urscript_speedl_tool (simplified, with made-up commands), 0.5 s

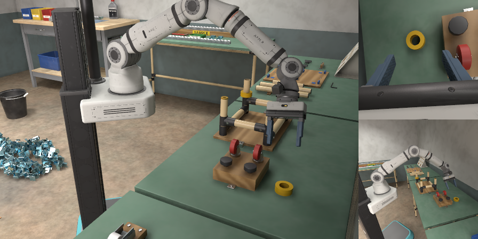R 312 478 906, -13 86 -50, -84 17 51, 76. Base. Camera 614, -1 40 92, 100 2 0

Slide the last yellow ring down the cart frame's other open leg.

speedl(in_tool([-0.018, -0.034, 0.158, -0.16, 0.43, -0.33]), a=5)
rq_move(79)
set_base([0.000, 0.000, 0.000])
